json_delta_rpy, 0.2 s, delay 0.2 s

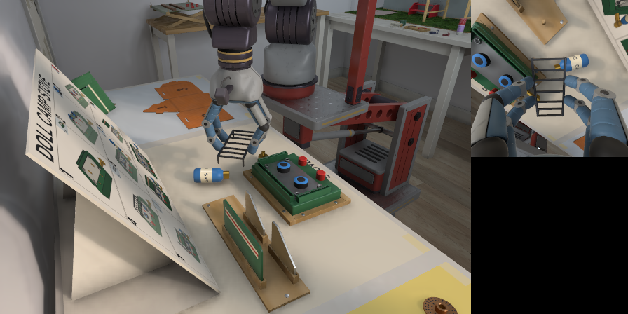R 670 267 80, 0 -1 -100, 67 -75 1, 47, tips 18 -32 146, 18 32 146, -18 32 146, -18 -32 146. Base. Camera 985 760 393, -46 -73 -51, -84 55 -4

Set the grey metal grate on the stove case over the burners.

{"arm": {"position": {"x": -18.9, "y": 34.9, "z": -4.1}, "rotation": {"roll": 0.1, "pitch": 0.0, "yaw": 14.0}, "grip": 0.26}}
